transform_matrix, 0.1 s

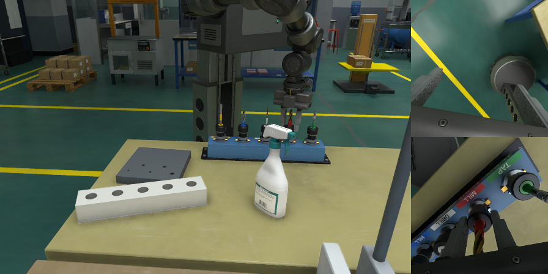R 381 -108 116, 0 0 -100, 94 34 0, 34. L 376 510 441, 0 0 -100, 0 -100 0, 110. Base. Camera 991 -936 503, -72 56 -39, 61 79 0
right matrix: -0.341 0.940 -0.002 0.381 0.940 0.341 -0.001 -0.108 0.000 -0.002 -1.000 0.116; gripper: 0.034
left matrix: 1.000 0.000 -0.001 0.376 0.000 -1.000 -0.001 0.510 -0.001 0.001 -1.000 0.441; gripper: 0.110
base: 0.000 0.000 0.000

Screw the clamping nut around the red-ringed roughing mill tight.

right matrix: 0.166 0.986 -0.003 0.380 0.986 -0.166 0.000 -0.109 0.000 -0.002 -1.000 0.116; gripper: 0.024
left matrix: 1.000 -0.001 0.000 0.375 -0.001 -1.000 -0.001 0.510 0.000 0.001 -1.000 0.441
